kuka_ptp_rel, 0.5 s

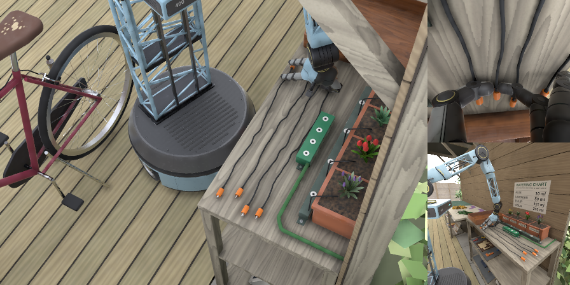R joints -19 53 -5 112 -135 -31 -47, 565 217 6, -21 25 -95, -93 -36 11, 5, tips 0 -21 156, 30 120 161, 0 8 160, -30 120 161. Torso joints 597. Camera 1364 -739 1506, -47 29 -83, 62 78 -8

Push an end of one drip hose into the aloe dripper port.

GRIP(0.0)
SET_thumb({thumb_x 0.0, thumb_y 18.3, thumb_z -9.5})
SET_index({index_x 0.0, index_y -6.9, index_z 6.2})
SET_middle({middle_x 0.0, middle_y -23.4, middle_z -17.7})
SET_ring({ring_x 0.0, ring_y -7.0, ring_z 6.2})
